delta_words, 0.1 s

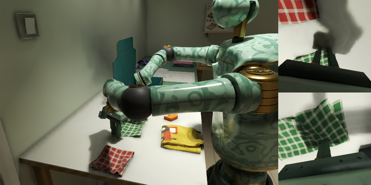R 17 472 859, 0 100 2, 25 -2 97, 0. L -104 473 711, -1 100 2, -77 -2 64, 21. Base. Camera 1266, 0 37 93, 100 0 0

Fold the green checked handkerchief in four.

R left 1 down 2 tipaway 0 L left 1 down 4 tipaway 0 close 1 B500500500
